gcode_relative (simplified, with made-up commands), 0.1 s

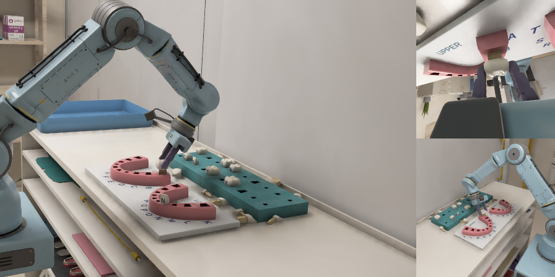R 508 38 77, -50 11 -86, -25 -97 1, 36. Base. Camera -87 -1200 471, 50 84 -23, 87 -50 6

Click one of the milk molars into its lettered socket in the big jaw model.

G91 G1 X-0.1 Y0.0 Z-4.8 A0.0 B0.0 C0.0 S0.0
